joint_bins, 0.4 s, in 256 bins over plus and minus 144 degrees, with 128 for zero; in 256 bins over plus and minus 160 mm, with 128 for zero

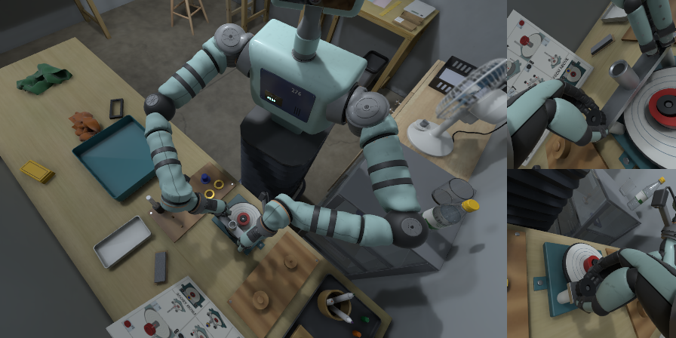R joints 76 30 -70 74 135 -84 -50, 461 2 89, 0 -1 -100, -56 83 -1, 23, tips 11 21 104, 18 57 105, 3 56 104. L joints 68 61 -77 118 59 -69 87, 479 144 88, -1 1 -100, -95 32 1, 23, tips 14 -22 104, 18 -57 105, 3 -58 105. Torso joints 260. Base. Camera 609 209 850, -41 -24 -88, -58 81 5

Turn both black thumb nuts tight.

129 137 122 146 98 155 169 26 128 128 128 128 128 128 128 128 128 135 131 120 118 161 153 59 23 128 125 127 128 130 128 128 129 127 128 128 128 128
